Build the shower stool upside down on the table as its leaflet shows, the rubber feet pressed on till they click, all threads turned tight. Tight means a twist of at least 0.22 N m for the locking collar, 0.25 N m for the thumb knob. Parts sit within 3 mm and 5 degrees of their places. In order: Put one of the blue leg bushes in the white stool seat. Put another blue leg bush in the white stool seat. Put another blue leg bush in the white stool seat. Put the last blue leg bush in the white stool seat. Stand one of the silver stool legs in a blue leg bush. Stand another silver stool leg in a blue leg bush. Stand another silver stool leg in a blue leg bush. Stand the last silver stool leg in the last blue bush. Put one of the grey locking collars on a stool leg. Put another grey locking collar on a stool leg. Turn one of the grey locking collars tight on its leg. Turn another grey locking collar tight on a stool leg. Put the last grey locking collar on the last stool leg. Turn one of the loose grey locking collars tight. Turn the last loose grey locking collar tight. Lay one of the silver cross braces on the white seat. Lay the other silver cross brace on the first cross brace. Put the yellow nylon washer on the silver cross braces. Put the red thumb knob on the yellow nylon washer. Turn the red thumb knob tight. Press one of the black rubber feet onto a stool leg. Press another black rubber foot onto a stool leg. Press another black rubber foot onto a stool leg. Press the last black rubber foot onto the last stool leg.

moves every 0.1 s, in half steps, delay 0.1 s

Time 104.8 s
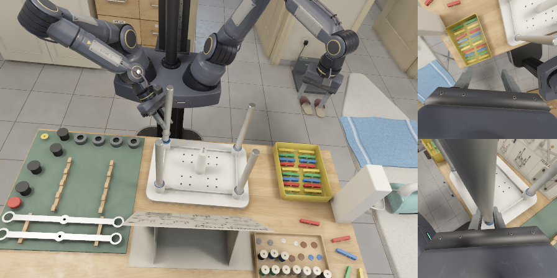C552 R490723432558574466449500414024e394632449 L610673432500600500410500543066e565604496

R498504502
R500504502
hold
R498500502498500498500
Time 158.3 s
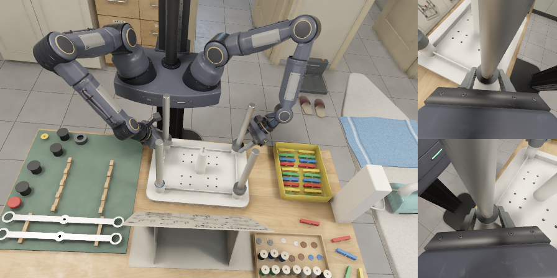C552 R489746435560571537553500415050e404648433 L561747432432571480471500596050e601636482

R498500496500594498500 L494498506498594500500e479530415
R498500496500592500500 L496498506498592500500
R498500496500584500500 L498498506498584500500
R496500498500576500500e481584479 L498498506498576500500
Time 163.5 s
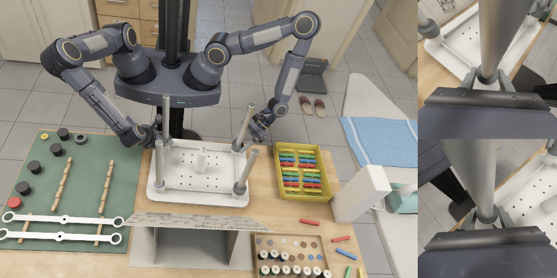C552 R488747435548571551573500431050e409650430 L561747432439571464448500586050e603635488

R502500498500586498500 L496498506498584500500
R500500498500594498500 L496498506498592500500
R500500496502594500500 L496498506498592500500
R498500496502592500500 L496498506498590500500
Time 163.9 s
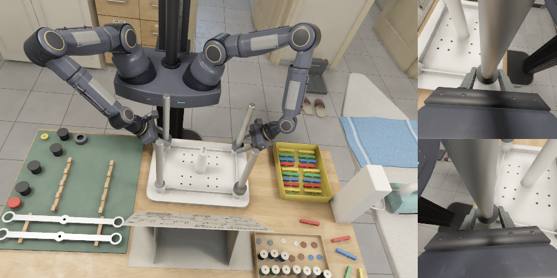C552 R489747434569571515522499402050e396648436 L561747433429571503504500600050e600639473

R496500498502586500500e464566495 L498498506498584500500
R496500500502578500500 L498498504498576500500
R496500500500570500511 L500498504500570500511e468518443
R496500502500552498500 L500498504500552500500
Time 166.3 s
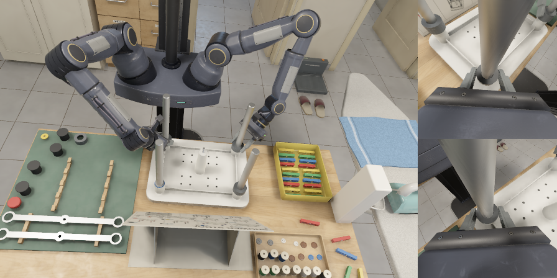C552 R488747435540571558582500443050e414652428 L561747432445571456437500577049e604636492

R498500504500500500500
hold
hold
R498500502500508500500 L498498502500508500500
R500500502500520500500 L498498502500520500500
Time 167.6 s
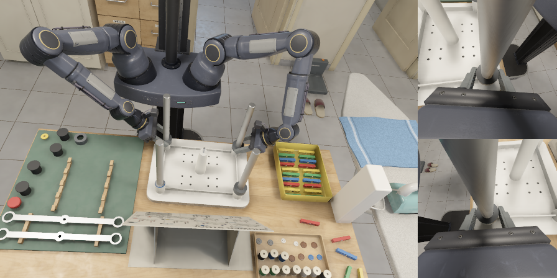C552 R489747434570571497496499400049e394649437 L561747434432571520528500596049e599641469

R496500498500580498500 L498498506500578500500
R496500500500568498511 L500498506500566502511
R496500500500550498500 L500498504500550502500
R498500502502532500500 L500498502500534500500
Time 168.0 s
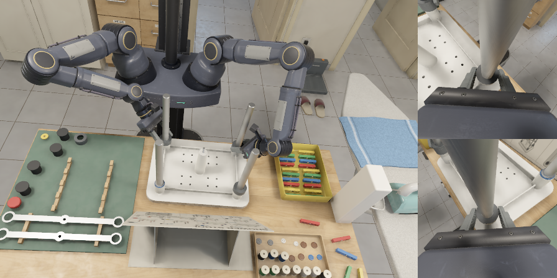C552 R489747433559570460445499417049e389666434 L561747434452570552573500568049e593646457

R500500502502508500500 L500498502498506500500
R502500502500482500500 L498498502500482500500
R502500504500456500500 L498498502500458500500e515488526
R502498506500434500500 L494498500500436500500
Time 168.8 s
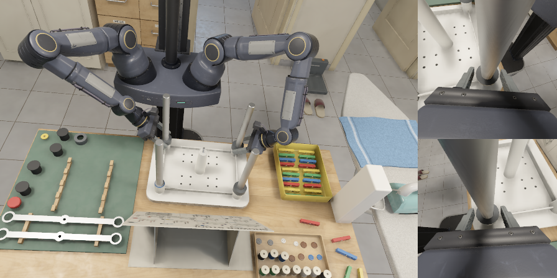C552 R489747434571570499499500400060e391652438 L561747434431571518525500597060e598642466

R496498510500396502500e583482468 L500498494500400500500
R496498508500402502500e585504463 L502498496500406500500
R496498508502412500486e577518464 L502498498500416500487
R496500506502436500500 L500498500500438500500
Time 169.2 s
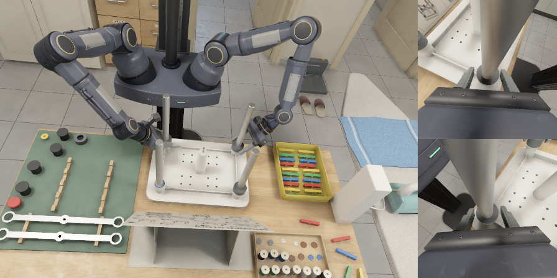C552 R489747435554571545565499424060e406648432 L561747432436571470458499591060e602636483

R496500506500462500500 L500498502498464500500
R498498504500490500500 L498498502498492500500
R500498502500514500500 L498498502500514500500
R500498502500538500500 L496498502500536500496
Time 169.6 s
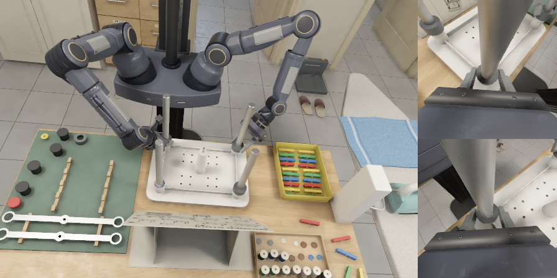C552 R488747435543571556580500440049e414651428 L561747432443570458440500580050e604636492

R500500500500556500496 L496498502500554500500
R502500500500574500500 L494498504500572500500
R502500498500586500500 L496498506498586500500e482518417
R502500496500592500500 L496498508498592500500
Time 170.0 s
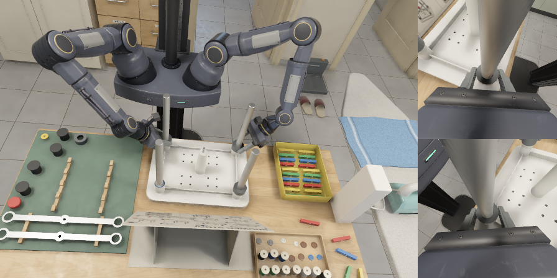C552 R489747435563571532546500411049e405648433 L561747433431571485478500598049e602637482

R500500496500596500500 L496498506500594500500
R498500496500594500500 L496498506500592500500
R496500498500588500500 L496498506498588500500
R496500498502578500500e489578480 L498498506498578500500
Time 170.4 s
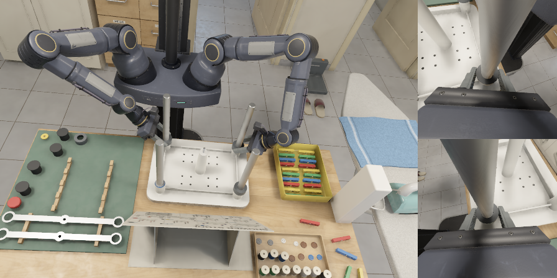C552 R489747433569571485480499402049e391652438 L561747434436571530542500591049e597642465

R496500498502570498511 L500498504500570500511
R498498500500552498500 L500498504500552502500
R498498502500532498500 L500498502500532502500
R500498504500506498500 L500498502500508500500
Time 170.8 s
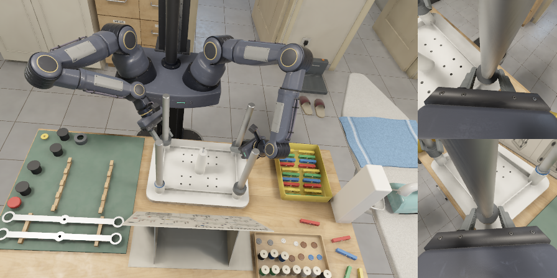C552 R488747433556571456439499421049e391668433 L561747434455570555577500564049e592646454

R502498504500482500500 L500498500498484500500
R502500504500456500500 L498498502498456500500
R502500504502434500500 L496500500500436500500
R500500506502418500500 L498498498500422500500
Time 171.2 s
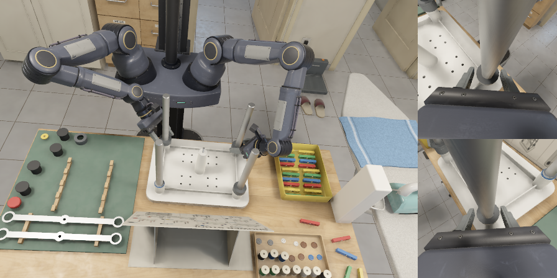C552 R489747433563571468455499411060e390664434 L561747434446571545564500577060e593646456

R500498508500412500500 L498498496500416500500
R500498508500406500500 L498498496500410500500
R498498508500396500500 L498498496498400500500
R494498508500392500500e577494466 L500498494498396500500
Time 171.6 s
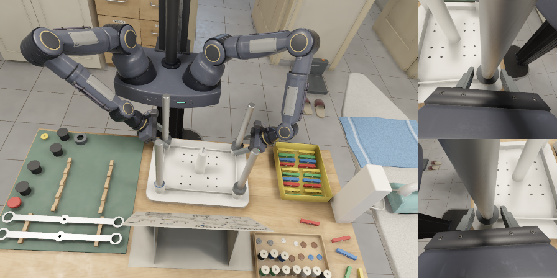C552 R489747434570571513519499402060e394649437 L560747433430571505506500600060e599641470

R492500510502400500500e581514460 L502498496500404500500
R496498508502416500487e573522464 L502498498500420500487
R496500506500442502500e553520476 L500498500500444500500
R498498504500466502500 L500498502500468500500
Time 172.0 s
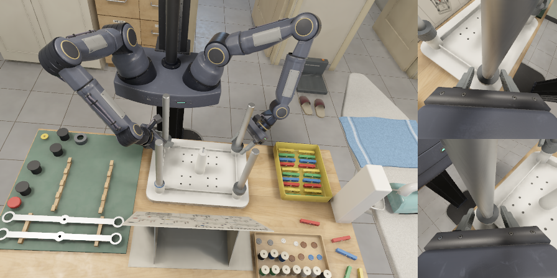C552 R488747435547571553575500434060e409650430 L561747432441571462445500584060e603636488

R498500502500494500500 L498498502498496500500
R500498502500518498496 L496498502498518500500
R500498500500542500500 L496498502500540500496
R502500500500560500500 L496498504500560500500e484500433
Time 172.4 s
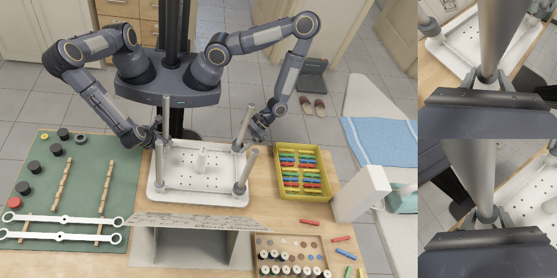C552 R488747435547571553575500434049e412651429 L561747432441571462446500584050e604636491

R502500498500576498500 L496498504500576500500
R502500498500588498500 L494498506500586500500
R500500496500598500500 L494498506498594500500
R500500496500598500500 L496498508498596500500
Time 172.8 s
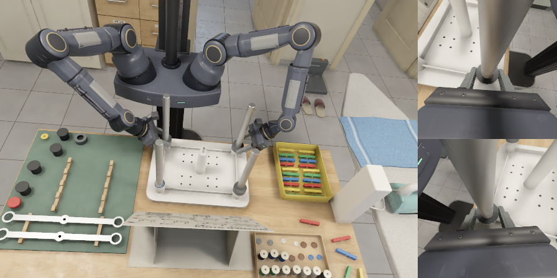C552 R489747434568571519527500404049e399648435 L561747433429571499498500600049e601638476

R498500496500594500500 L496498508500594500500
R496500498500586500500e466578491 L498498506500586500500
R496500500500576500500 L498498506500576502500
R496498500502564498511 L500498504500562502511
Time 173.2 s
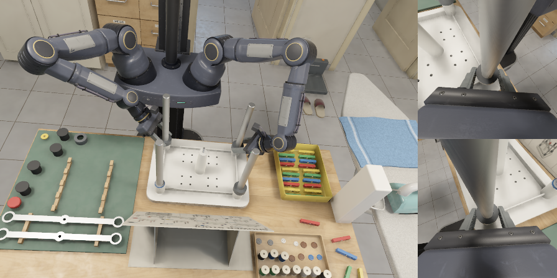C552 R489747433565571472462499408049e389658437 L561748434443571542559499581049e596645461

R498498502502546498500 L500498504500544500500
R500498502500526498500 L500498502498526500500
R500498504500500498500 L500498502498502500500
R500500504500476500500e477472517 L498498502500476500500e508494510
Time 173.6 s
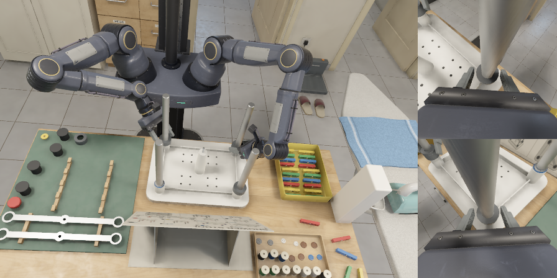C552 R489747433555570455437500422060e392670432 L561747434456571555579500562060e591647454

R502500504500448500500 L498498500500450500500
R502500506500428500500 L498500498500432500500
R500500506500416500500 L498500498500418500500
R500498508500410500500 L496498498500414502500
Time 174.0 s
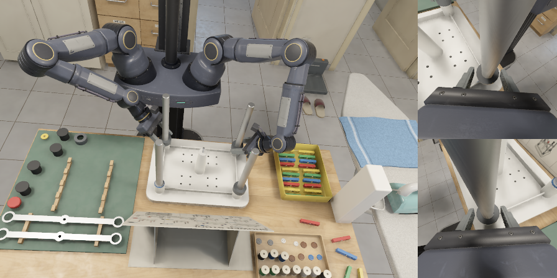C552 R489748433568571480473499404060e389659436 L561748434439571535549500587060e595645460

R500496508500404500500 L498498496500408502500
R496498508500398500500e575472476 L498498494500402500500
R494500508502398502500e581496464 L500498494500400500500
R494498508502404502500e581514462 L502498496498408500500
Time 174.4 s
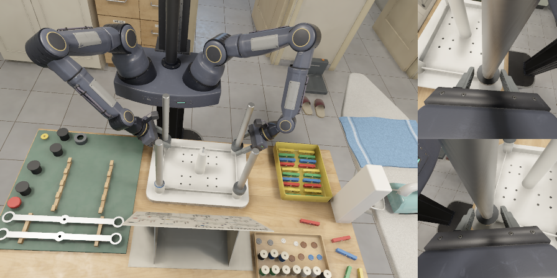C552 R489748434565571529542499409060e399648435 L560748432430571488483500598060e601639476

R496498508500424502486 L502498500500428498487
R496500506500446500500 L500498502500448500500
R496500504500468500500 L500496500500470500500
R498500504502486500500 L498498500498486500500
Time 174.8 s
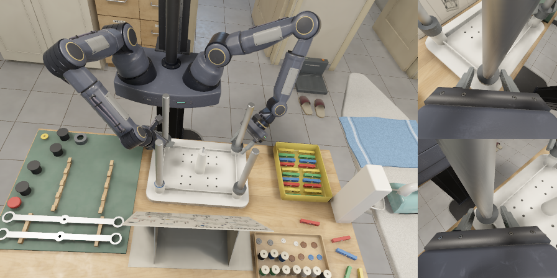C552 R488748435542571556580500440053e413651429 L561748432444571457439499579060e604636491

R500498502500496500500
hold
R498498502500500500496 L500498502500502500497
hold
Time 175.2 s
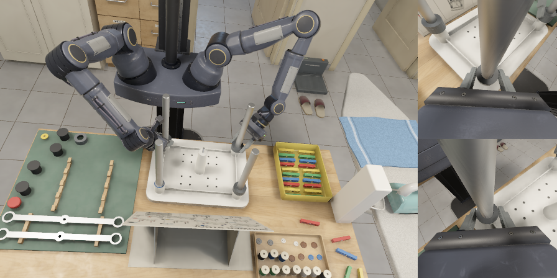C552 R488748435540571558582500443049e415652428 L561747432445570455436500577049e605637493

hold
R500498502500510500500 L500498502500508500500
R500498502500522500500 L500498504500520500500
R500498502500538500500 L498498504500538500500
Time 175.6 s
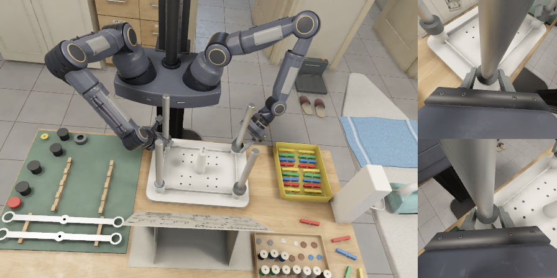C552 R488748435543571556579500439049e414652428 L561747432443570458440500580049e604637492

R500498500500556500500 L496498504500554500500
R500498498500572500500 L496498504500570500500e484508425
R500498496500584500500 L496498506498584500500
R500498496500592500500 L496498506498590500500
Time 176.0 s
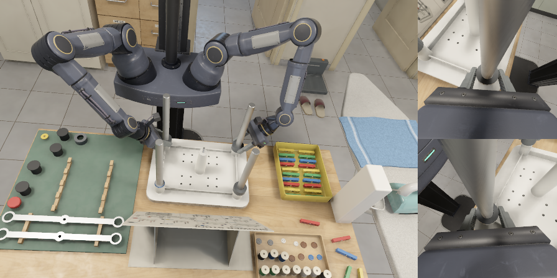C552 R489748435563571532546500411049e404648433 L561748433431570485478500598049e602637481

R498500496500596500500 L496500508498594500500
R498500496500592500500 L496500506498590500500
R496500498500586498500e454578497 L498500506498584500500
R494498498500578498500e472594487 L500500504498576500500
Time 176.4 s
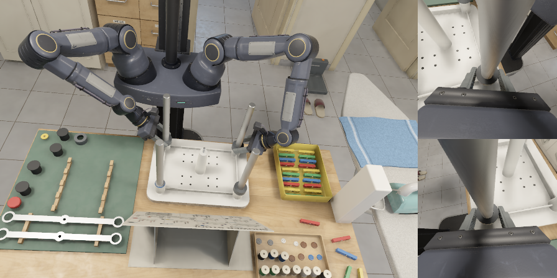C552 R489748433569571486480499402049e391652437 L561748434436570530542500591049e598643465

R494498500500568500511 L500500504498568500511
R496498500502554500500 L502498502498552500500
R498498502502534498500e517554482 L502498502498534500500
R500498504500510498500 L498498502498510500500
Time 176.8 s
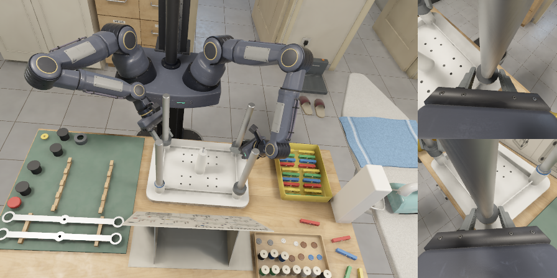C552 R489748432556571457440499420049e391669433 L562748434455571554576500564060e592647455

R500500504500486498500 L496500502500486500500
R502500502500458500500 L498500502500460500500
R502500504500434500500 L496498500500438500500
R502498506500420500500 L496498498500424500500
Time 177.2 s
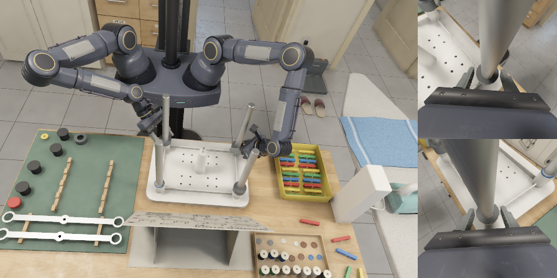C552 R489748433562571467454499411060e389667434 L561748434447571546566500576060e593646456

R500498508500414500500 L496498496500418500500
R500496508500410500500 L498498496498414500500e520470567
R498498508502402500500 L498498496498406500500
R496498508502396500500 L500498496498400500500
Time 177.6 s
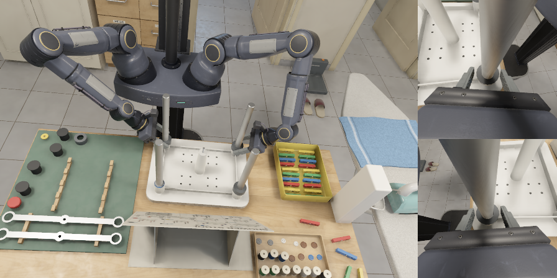C552 R489748434570571510515499401060e394650437 L560748433430571508511500599060e599641469

R494500510500400500500e583502464 L500498496500404500500
R494500508500412502486e583516464 L502498496500416500487
R496498506502434502500 L502498498500438500500
R498498504502458500500 L500498502500458500500
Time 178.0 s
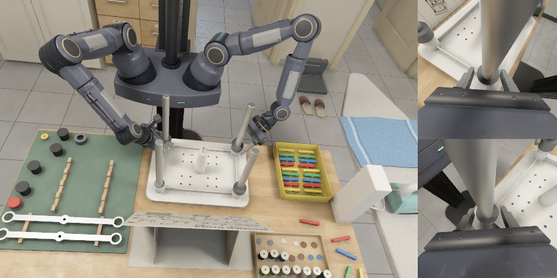C552 R488748435548571552574500432060e410649430 L561748432440571463448500585060e603636486

R498500504500488500500 L498498502498488500500
R500500504500512500500 L496498502498512500500
R502500502500536500500 L496498502500534500500
R502500500500554500496 L496498504500552500500
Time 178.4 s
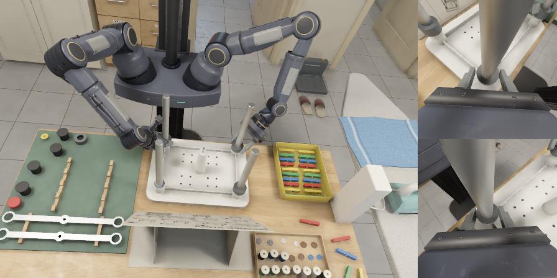C552 R488748435545571554577500436050e414650428 L561748432441571460444500583050e604636491

R502500500500572500500 L496498504500570500496
R502500498500584500500 L496498506500582500500
R500500498500592500500 L496498506500590500500
R500500496500594500500 L496498506500592500500
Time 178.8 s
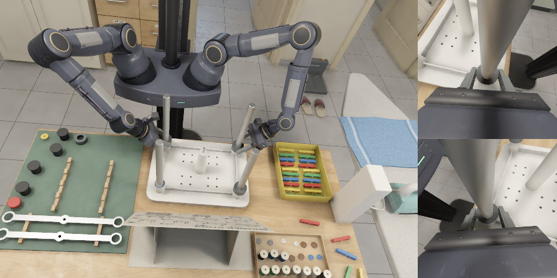C552 R489748434567571523532500405049e401647434 L561748433429571495492500600050e601638478

R498500496500594500500 L498498506498592500500
R496502498500588500500 L498498506498586500500e468526423
R494500500500582500500e479584481 L498498506498580500500
R494500500500570498511 L500498504498570500511
